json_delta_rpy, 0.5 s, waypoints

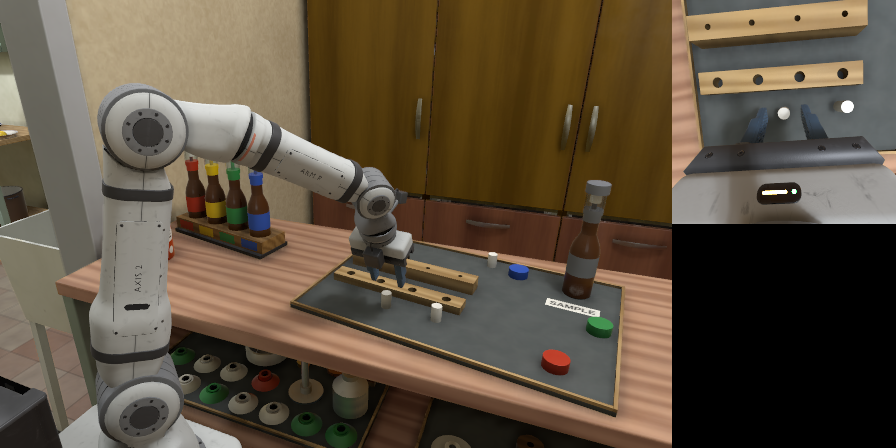R 468 -265 1205, 40 -4 -92, -12 -99 0, 47. Base. Camera -334 -500 1662, 85 37 -38, 39 -92 -1

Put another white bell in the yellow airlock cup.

{"arm": {"position": {"x": 0.2, "y": 2.2, "z": -29.0}, "rotation": {"roll": -0.1, "pitch": 0.0, "yaw": 0.0}}, "base": {"forward": -0.1, "left": 0.0, "turn_left": 0.0}}
